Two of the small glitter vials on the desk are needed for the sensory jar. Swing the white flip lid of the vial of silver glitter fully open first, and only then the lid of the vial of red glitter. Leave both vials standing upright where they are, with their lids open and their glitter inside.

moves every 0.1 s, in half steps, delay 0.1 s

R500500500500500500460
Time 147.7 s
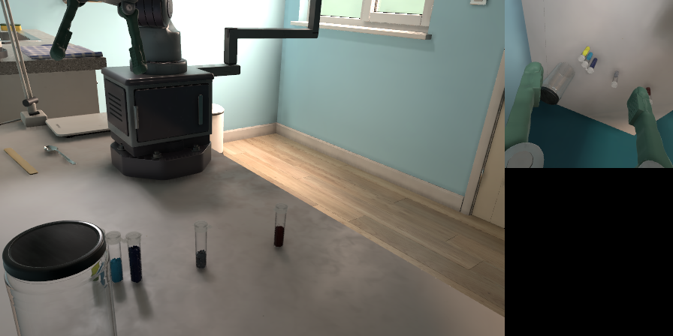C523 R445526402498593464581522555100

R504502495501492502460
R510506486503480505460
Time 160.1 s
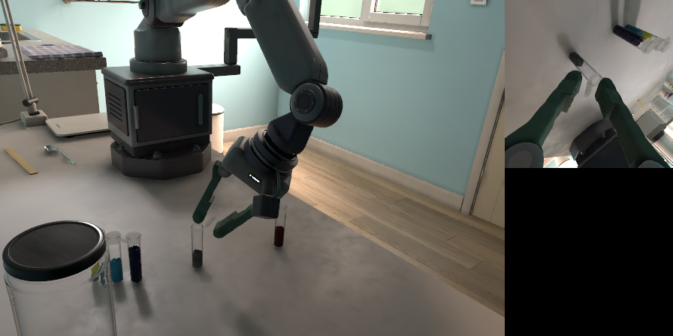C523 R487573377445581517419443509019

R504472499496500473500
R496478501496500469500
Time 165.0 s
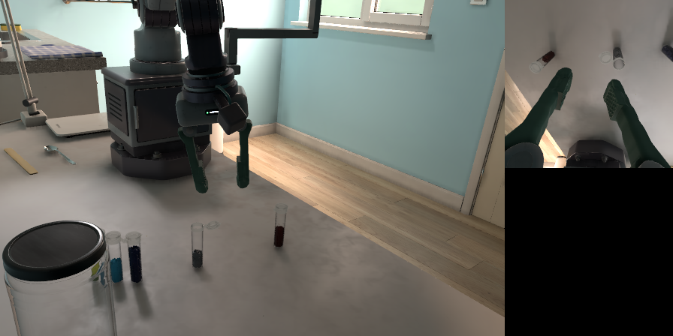C523 R492561382510599510402511486040

R562504528495458521500
R560506525492460520500
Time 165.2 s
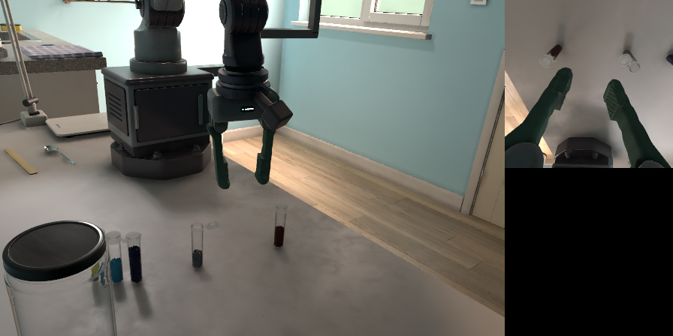C523 R499561386500600508405503470040

R556510522491464518500
R551514521492468517500
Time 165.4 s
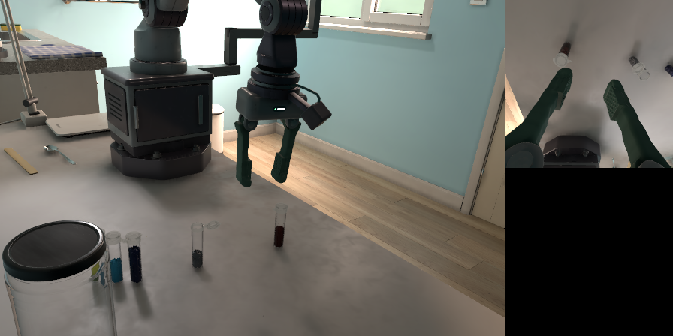C523 R506562388491600504411494456040

R536518514496476512500
R522520507498486508500
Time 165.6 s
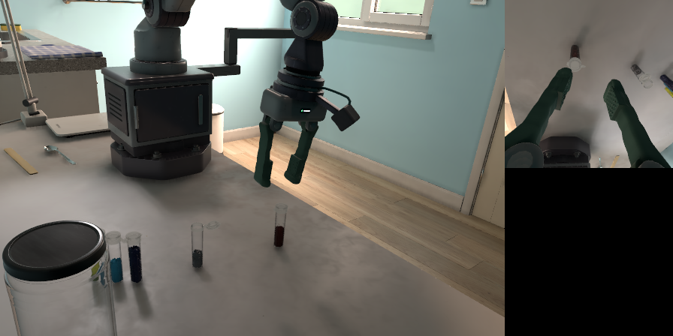C523 R512564391483599499419485443040

R511512505499494506500
R502504503
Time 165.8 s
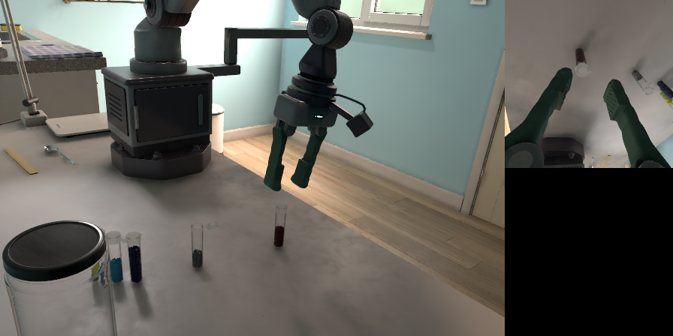C523 R514565392481598498422483440040

hold
hold
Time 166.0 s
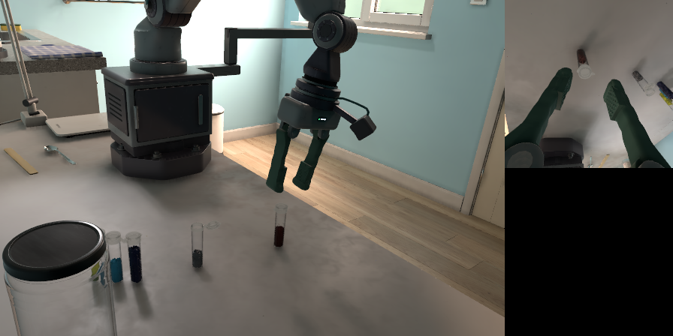C523 R514566392479598497422482440040

R493520504502510499500
R487538506502518499500
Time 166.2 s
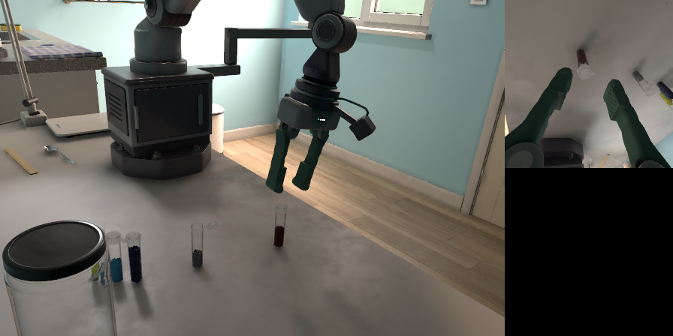C523 R514566392480598498422482440040

R489542505500514500500
R495534503500504500496
